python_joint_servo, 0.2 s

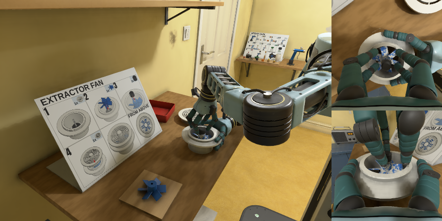R joints 8 0 -52 87 -112 18 -153, 404 224 43, 38 92 -11, 92 -39 1, 112, tips 20 -68 130, 19 70 129, -19 70 130, -19 -70 129. L joints 66 69 -74 124 -105 80 -66, 422 230 84, 16 -9 -98, -51 -86 0, 35, tips 18 26 131, 19 -25 131, -19 -25 131, -19 25 131. Torso joints 724. Base. Camera 162 936 520, 45 -77 -45, -85 -52 2
right.servo_j([0.144, 0.007, -0.901, 1.525, -1.947, 0.310, -2.666])
right.gripper.move(0.112)
right.move_thumb(0.020, -0.068, 0.130)
right.move_index(0.019, 0.070, 0.129)
right.move_middle(-0.019, 0.070, 0.130)
right.move_ring(-0.019, -0.070, 0.129)
left.servo_j([1.149, 1.198, -1.288, 2.170, -1.836, 1.392, -1.147])
left.gripper.move(0.035)
left.move_thumb(0.018, 0.026, 0.131)
left.move_index(0.019, -0.025, 0.131)
left.move_middle(-0.019, -0.025, 0.131)
left.move_ring(-0.019, 0.025, 0.131)
torso.move(0.724)
base.move(0.000, 0.000, 0.000)

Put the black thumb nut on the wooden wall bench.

right.servo_j([0.147, 0.007, -0.903, 1.513, -1.938, 0.307, -2.672])
right.move_thumb(0.018, -0.068, 0.130)
right.move_index(0.019, 0.071, 0.129)
left.servo_j([1.153, 1.195, -1.279, 2.109, -1.691, 1.383, -1.847])
